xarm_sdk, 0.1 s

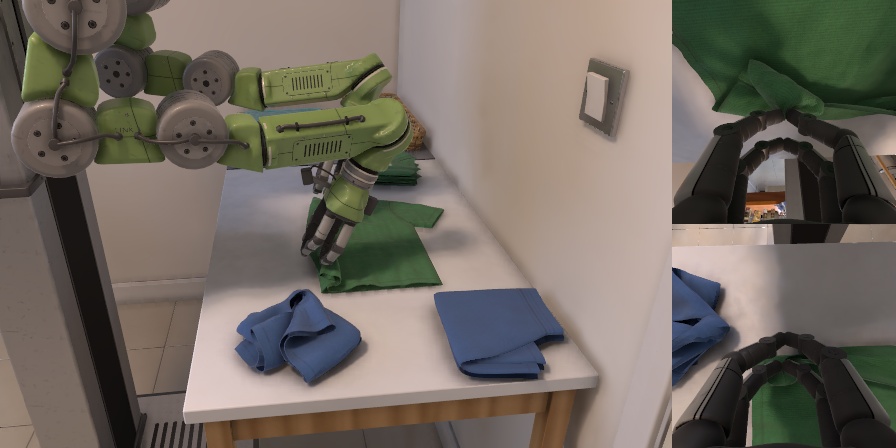R 374 -105 838, -47 0 -88, 1 100 0, 0, tips 18 -3 146, 18 6 147, -18 5 146, -18 -10 146. L 414 116 857, -35 0 -93, -8 -100 3, 0, tips 19 9 143, 18 -7 143, -18 -5 142, -18 5 142. Base. Camera 308 -978 1336, 10 89 -45, 99 -12 -1
right.set_servo_cartesian([373.6, -105.3, 838.3, -179.9, -28.3, 179.5])
right.set_gripper_position(0)
right.move_thumb(18.4, -3.4, 146.5)
right.move_index(18.4, 5.7, 147.1)
right.move_middle(-18.4, 4.5, 146.4)
right.move_ring(-18.4, -10.3, 146.3)
left.set_servo_cartesian([413.7, 116.0, 856.8, 178.2, 20.7, -5.3])
left.set_gripper_position(0)
left.move_thumb(19.2, 8.7, 143.4)
left.move_index(18.4, -7.2, 143.4)
left.move_middle(-18.4, -4.8, 142.2)
left.move_ring(-18.4, 4.7, 142.2)
base.move(0.0, 0.0, 0.0)

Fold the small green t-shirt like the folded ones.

right.set_servo_cartesian([377.9, -104.4, 834.9, -179.8, -29.0, 179.5])
right.move_thumb(18.4, 25.8, 126.8)
right.move_index(18.4, -36.0, 115.3)
right.move_middle(-18.4, -35.6, 116.3)
right.move_ring(-18.4, 30.7, 117.4)
left.set_servo_cartesian([421.8, 118.6, 849.4, 177.0, 22.7, -7.7])
left.move_thumb(18.4, -13.3, 130.4)
left.move_index(18.4, 25.7, 121.4)
left.move_middle(-18.4, 23.9, 122.6)
left.move_ring(-18.4, -23.9, 122.6)
base.move(0.0, 0.1, 0.0)
